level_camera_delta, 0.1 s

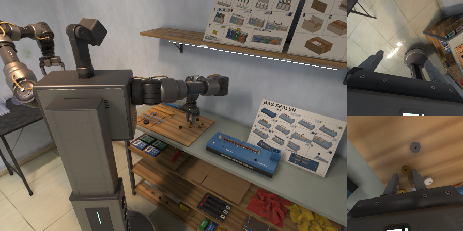R 109 806 1254, 0 100 0, -69 0 73, 38. L -755 506 1329, 0 100 0, 100 0 3, 110. Base. Camera 864, 0 52 86, 100 1 0

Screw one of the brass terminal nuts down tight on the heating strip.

R500502500500500500500 L500500500 B500500500
